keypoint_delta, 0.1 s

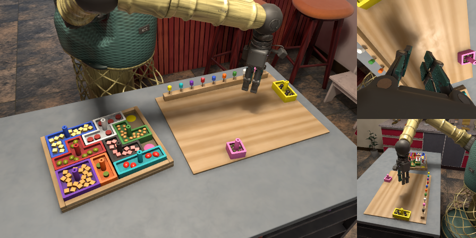R 261 614 829, -1 100 -1, -38 -1 -92, 33. Base. Camera 748, 1 69 73, 100 -2 0

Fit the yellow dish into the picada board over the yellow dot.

R557500534501500502504501501 B500500500
